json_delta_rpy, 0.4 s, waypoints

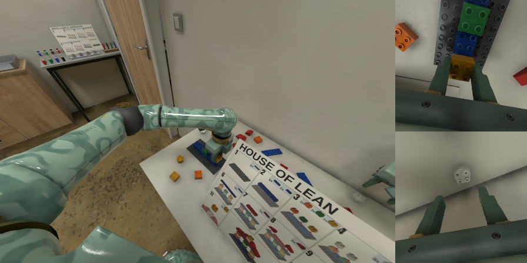R 521 -491 850, 18 -16 -97, 66 75 0, 52. L 506 51 818, 0 0 -100, 87 -49 0, 31. Base. Camera 173 26 1302, 66 23 -71, 32 -95 0

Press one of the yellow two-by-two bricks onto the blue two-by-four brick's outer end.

{"right": {"position": {"x": 0.0, "y": -0.4, "z": -0.9}, "rotation": {"roll": -0.1, "pitch": 0.0, "yaw": 0.9}}, "left": {"position": {"x": 0.8, "y": 0.3, "z": -10.5}, "rotation": {"roll": 0.2, "pitch": 0.1, "yaw": -0.1}, "grip": 0.00}}
